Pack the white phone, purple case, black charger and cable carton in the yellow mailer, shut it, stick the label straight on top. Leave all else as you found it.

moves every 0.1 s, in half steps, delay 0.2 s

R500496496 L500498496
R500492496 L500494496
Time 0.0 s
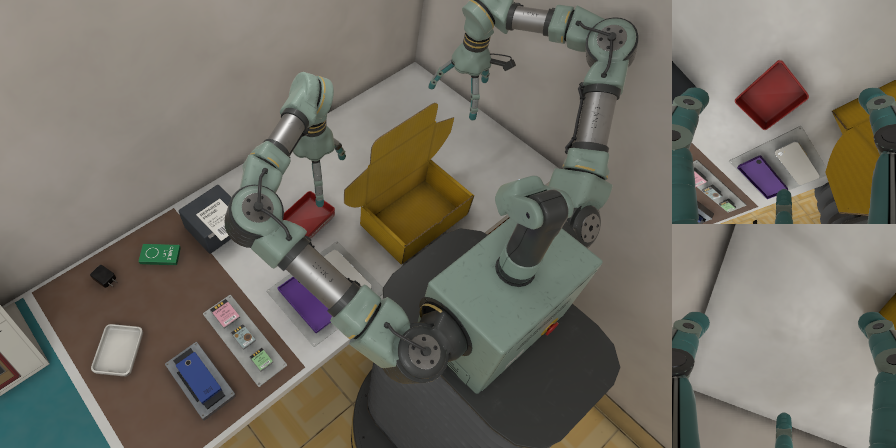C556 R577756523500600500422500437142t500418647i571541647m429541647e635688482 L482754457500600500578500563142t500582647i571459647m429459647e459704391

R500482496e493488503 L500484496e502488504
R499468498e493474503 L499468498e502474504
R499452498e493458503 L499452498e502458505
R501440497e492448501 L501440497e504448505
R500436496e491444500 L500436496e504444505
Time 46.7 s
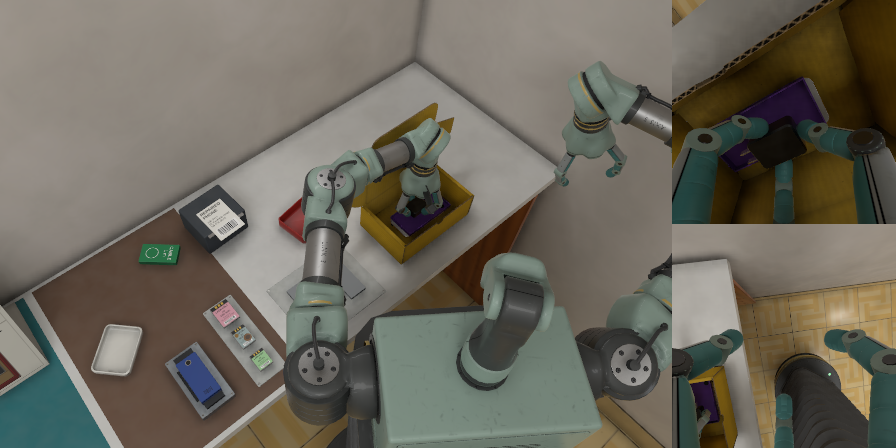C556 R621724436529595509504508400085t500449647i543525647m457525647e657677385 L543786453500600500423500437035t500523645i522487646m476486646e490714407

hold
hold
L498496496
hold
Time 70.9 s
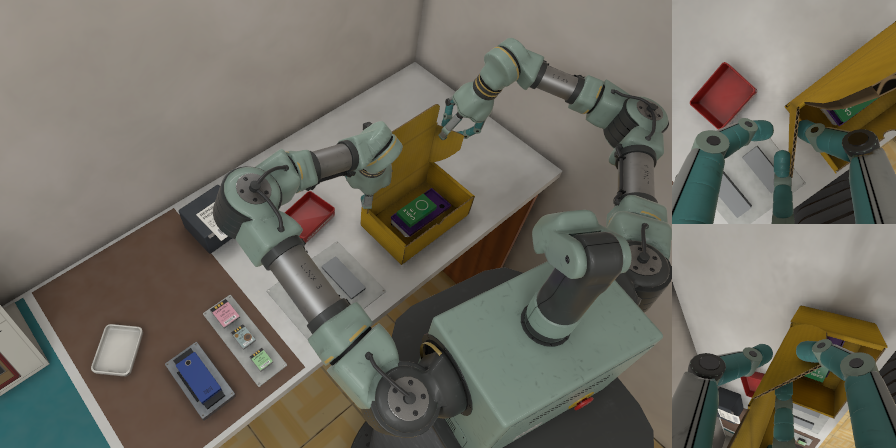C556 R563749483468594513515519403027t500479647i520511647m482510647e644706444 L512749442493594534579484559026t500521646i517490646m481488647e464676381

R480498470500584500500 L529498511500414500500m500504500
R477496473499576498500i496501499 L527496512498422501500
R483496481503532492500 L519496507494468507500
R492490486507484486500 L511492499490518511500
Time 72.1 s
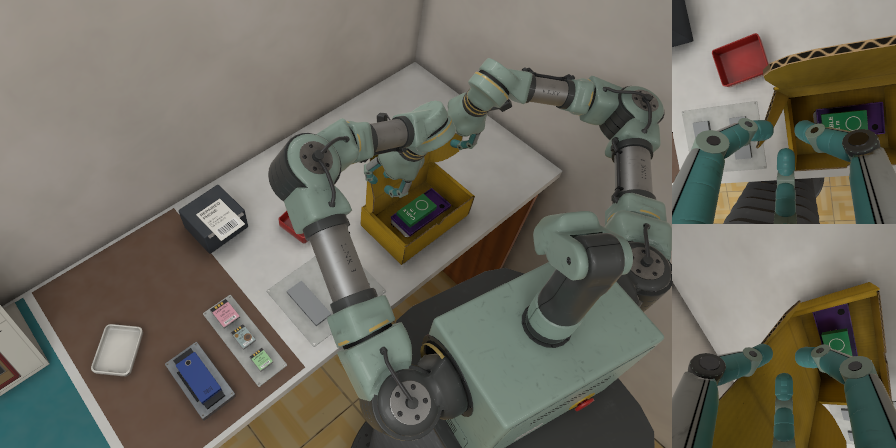C556 R560743475483594530477526406025t500479647i516512646m482511647e638700446 L521743443473594522550494586024t500520646i517490646m482492647e482670388

Ri501499500
R500494496 Lm500499500
L498496495
hold
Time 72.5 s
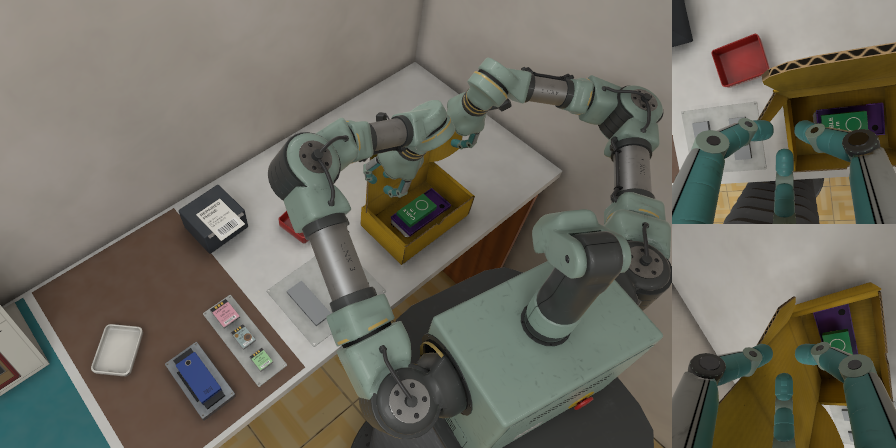C556 R560743475483594530477526406026t500479647i518510647m482511647e638700446 L520743443474594522550494586025t500520646i517490646m482490647e482669388

R499496498 L498496496
hold
hold
hold
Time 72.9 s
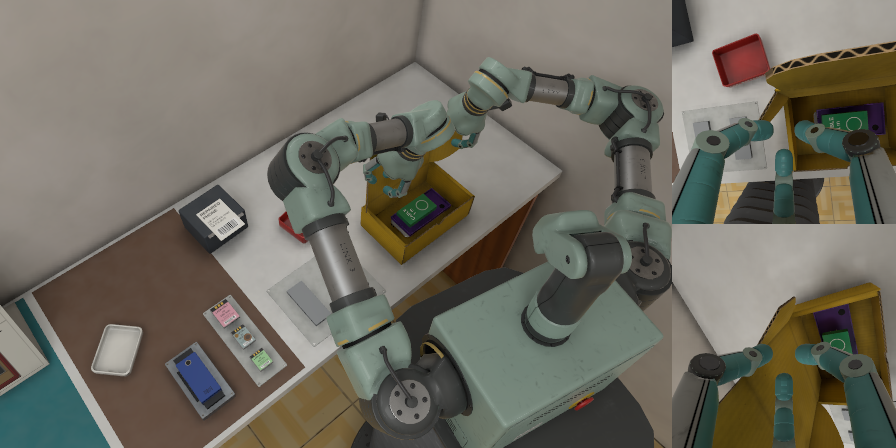C556 R560743475483594530477526406026t500479647i518511646m482511647e638699446 L520743443474594522550494586025t500520646i517490646m482490647e482669388

R526480504477506508500t500491500i508504500m493504500 L486480474502494475500t500509500i508495500m493496500
R550466513456512514500t500484500i514508500m486508500 L471466452504490452500t500516500i514492500m486492500
R560466530441516520500 L451468445509484437500
R544484539439516521500 L441488457508484435500i508495500
R528514556443514519500 L432516480506486440500
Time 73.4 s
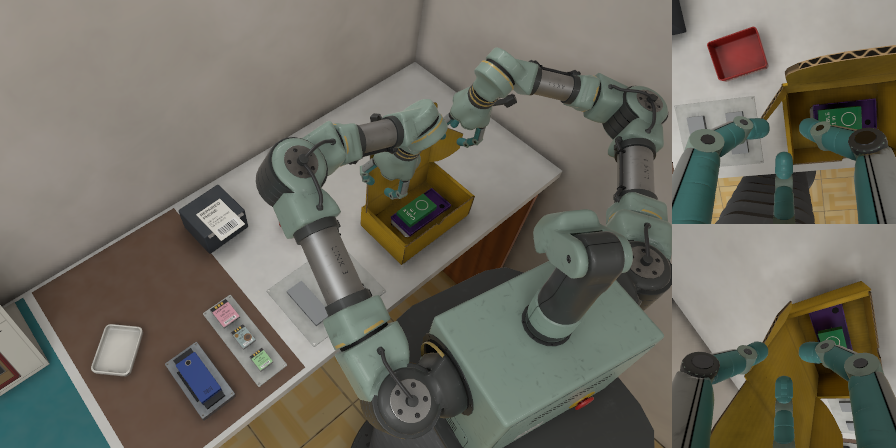C556 R565740476480597516472510405047t500468647i527515647m473515647e642699444 L518740438489597523545484588046t500532646i526485646m473485647e466672380

R513538567450514516500 L428538500505488447500
R505548568460512514500 L431548512504490456500
R500548562466510511500 L438546513505490463500
R495542553472508511500 L446542511505492467500
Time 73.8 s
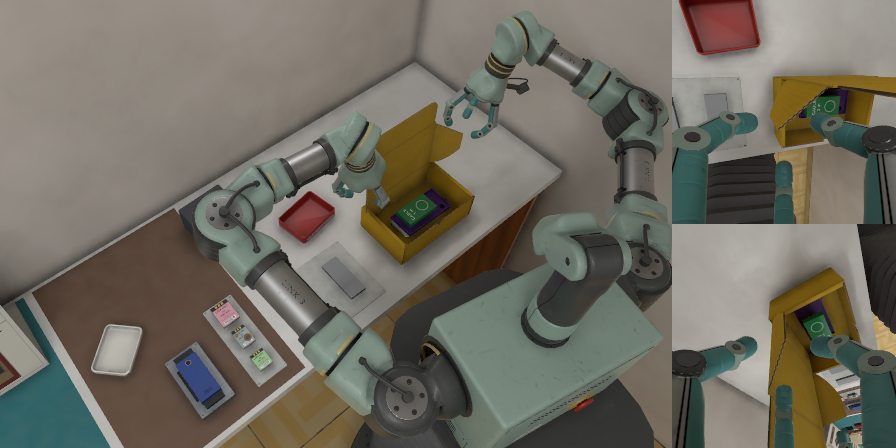C556 R570743486469594485465474410058t500463647i532518647m468518647e636702446 L508743435520594527529468590057t500536646i531482646m468482647e446689367

R482528519482506508500 L479528516503494479500
R468512482 L517516523
R461502454 L552502527504498498500
R464500444503502503500 L564498526505500502500
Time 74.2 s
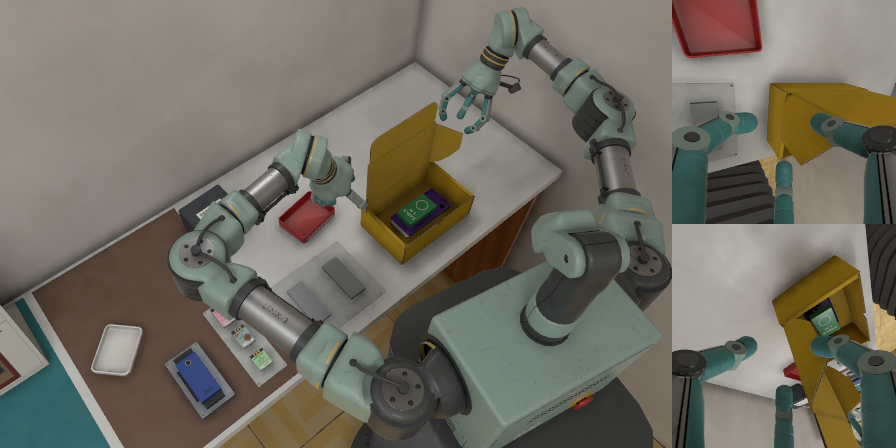C556 R568750493462588472463458417058t500463647i532518647m468519647e626704448 L500750439535589530519462590057t500536646i532481646m468482647e441699363

R472500447 L559500519
R477502453504500505500 L549504511504500505500
R488506459507500506500 L537508499507500506500
R500514462510500507500 L531514486510500507500t500501501
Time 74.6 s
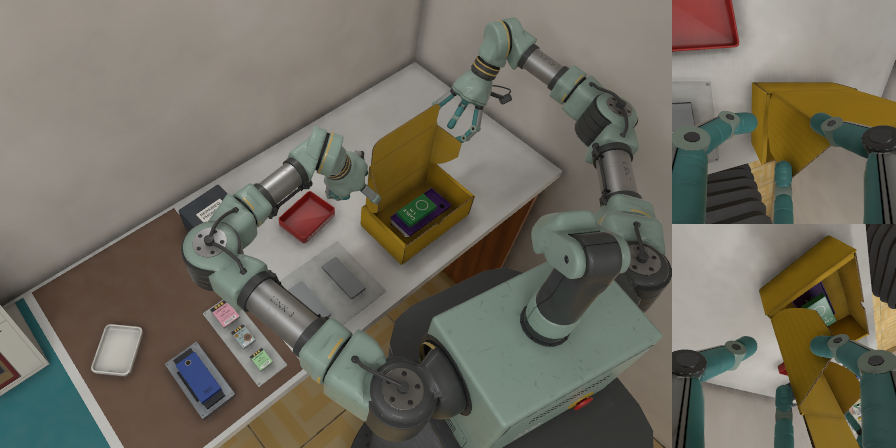C556 R562750485461588473463459417058t500463647i532517646m468518647e631708447 L511750443534588532519460590057t500536646i532481646m469481647e446699370

R514522463511500510500 L527522477513500509500m499502500
R521530464515500513500i499502501 L526532471517500512500
R524538467518500516500 L524540467518500516500
R523544468521500517500i500503501m501500500 L524546467521500517500t500499500e505514506
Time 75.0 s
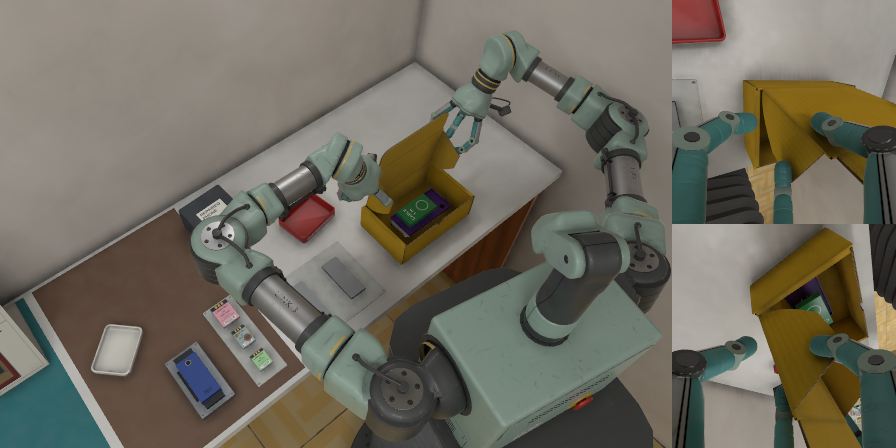C556 R562753479457588478465462414057t500463647i532517646m468518647e641713444 L516754442530588537521456587058t500538647i532481646m469481646e447700371

R522546470517500514500 L523546470517500514500
R519546474512500512500 L518546472513500509500t500498499m498501500
R521544477502500504500 L514546472503500501500
R522544481490500493500i500503500 L511546471490500492500t500497499
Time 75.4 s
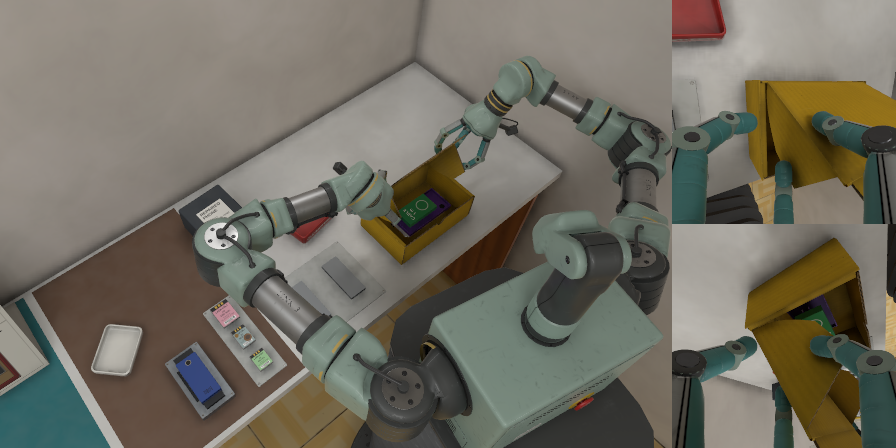C556 R566761474449585488468469410058t500463647i532518647m467519647e652720438 L520761437522585547526448582058t500538647i532481646m469482646e448703372

R520544482476500480500m502500500 L507546473476500480500
R517542484468500473500 L505542478466500474500
R506514495482500484500i499502499 L497516488482500484500
R499482507506500504500i500499499m503498499 L488484499506500504500t500497500m501499500
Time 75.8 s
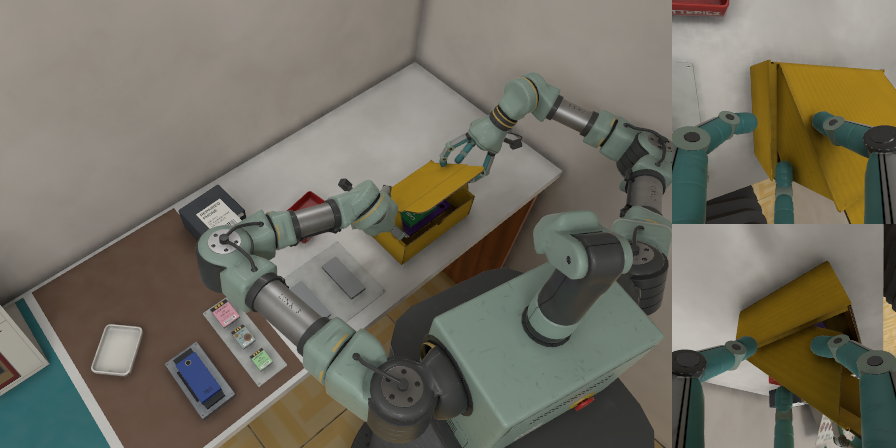C556 R570769471453587482467464413059t500463647i532520647m467519647e651722439 L522770432527587541523453585058t500538646i532481646m468482646e447710370

R497456523522500514500i500498500 L476456504521500517500t500497500
R500444533523500516500m500499500 L466444507522500519500
R500454529514500511500 L469454503514500511500
R497474517 L479474503507500506500t500501500
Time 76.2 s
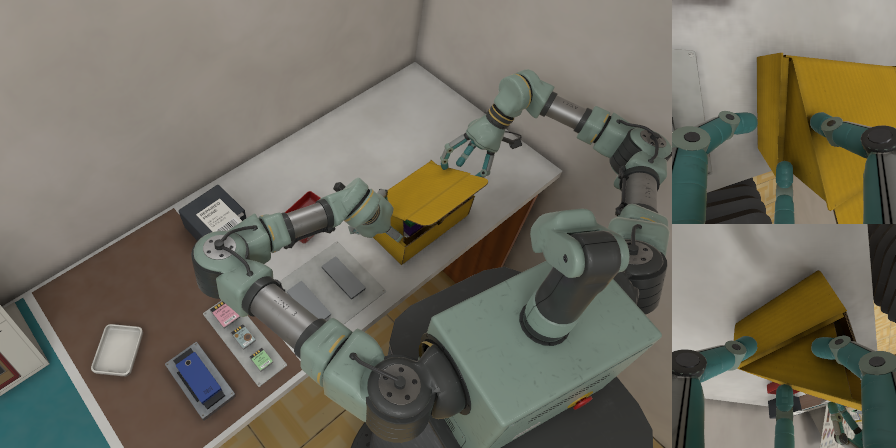C556 R570767473453587483467465412057t500463647i532519646m470518646e653721438 L519767433526587542523452585057t500536647i532481646m468482646e445706369

R496490506
Lt500502500
hold
R500496496
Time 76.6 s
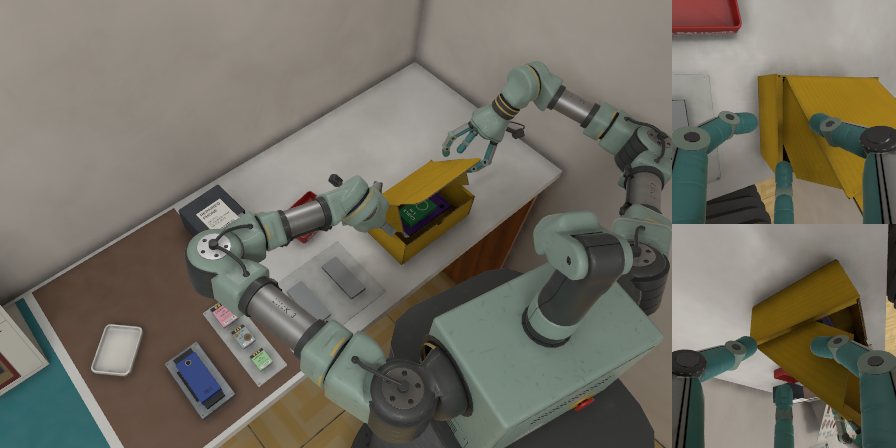C556 R570763477450586486468467411057t500463647i532519647m469518647e652720439 L516763434523586546525449582057t500536647i532481646m468481646e444704368

hold
R506488489 L490496507
R518466472 L465498538
R532442455 L442498570e501496502
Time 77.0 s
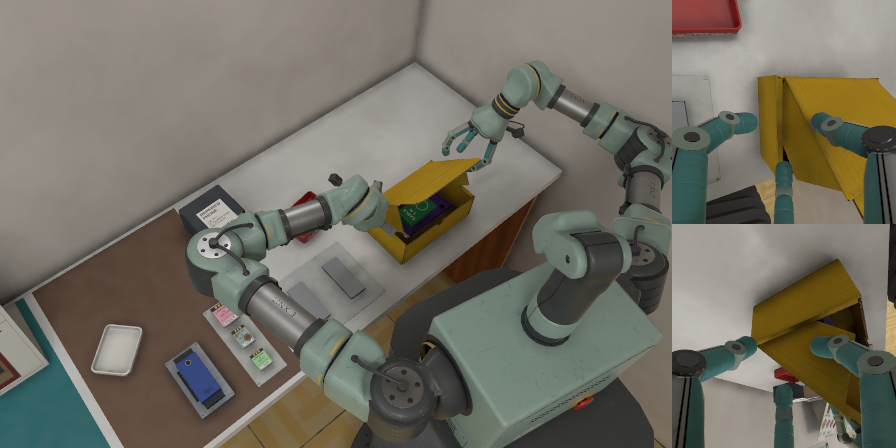C556 R570763477450586486468467411057t500463647i532519647m469518647e653720438 L516763434523586546525449582058t500537647i532481646m468481646e444704368

R536426444 L437500588
R534424439500500496500 L454502591498492495500
R523422439498498490500 L490510590488476479500
R509420439494496481500 L525516590479460463500
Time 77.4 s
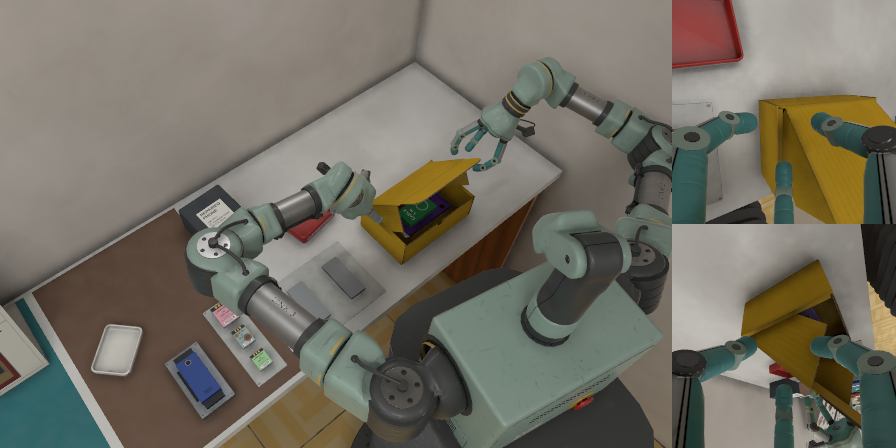C556 R575754470450586487468468411057t500463647i532519647m469518647e661715435 L507763446523586546525449583058t500537647i532481646m468481646e446703369

R493420442489494472500 L556520589474450453500
R478422442485492463500 L573524588472444449500
R469424442485490458500 L580526584472442449500
R463432438485490456500 L582526584472442449500
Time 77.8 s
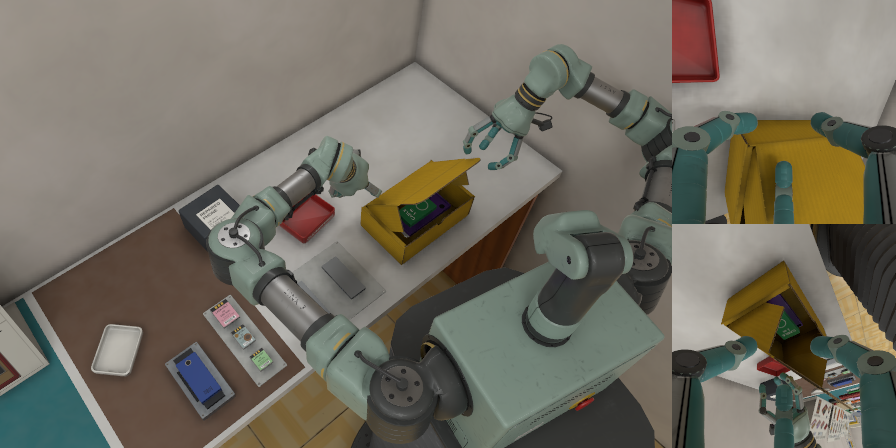C556 R577741460461590483466468411057t500463647i532519647m469518647e657706438 L512767462532586541495459591058t500537647i532481646m468481646e457711380

R459444433485488452500 L582526584472444449500
R457458430483488448500 L579528576473448451500
R453474425481488445500 L567534560477456460500
R451492421481488443500 L550542537485468472500
